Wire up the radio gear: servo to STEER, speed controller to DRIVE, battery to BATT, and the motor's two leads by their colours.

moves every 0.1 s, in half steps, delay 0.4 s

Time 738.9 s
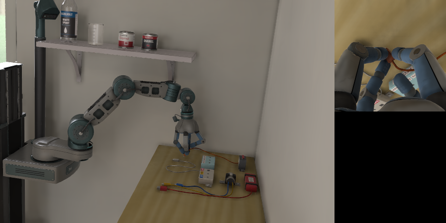C515 R537658675510599498598489482020t500482657i517500659m500521624r488500657e460587665

R540468462498496462500
R544478457498496460500
R546490455496496462500
R546498455498496462500
R548508455498496462500
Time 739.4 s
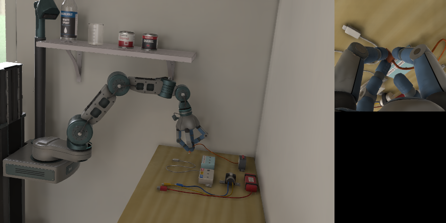C515 R544651669533594497593467485020t500482657i518500660m500521624r488500657e452582661

R544516457499496466500
R535518468498496478500
R522516480
R511512491
R504510496
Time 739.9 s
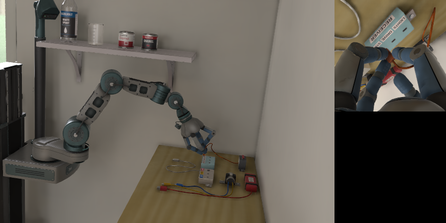C515 R557651657562578497578438488020t500482657i518500660m500521624r488500657e448580653

R500506498
hold
hold
hold
R498504504
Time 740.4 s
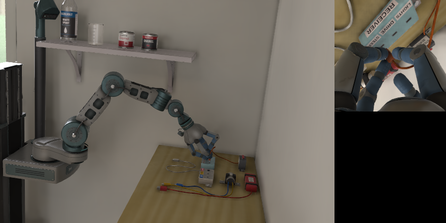C515 R560653655565576497575435490020t500482657i518500660m500521624r488500657e450582652

R499506508
R501506506
hold
R502502498
R504502498
R504504498
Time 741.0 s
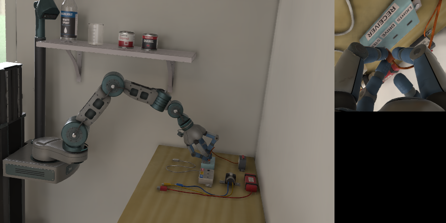C515 R560655656565576497575435490020t500482657i518500660m500521624r488500657e450582652

R500506498
R500510500
R500510500
R500510500
Rr499500503
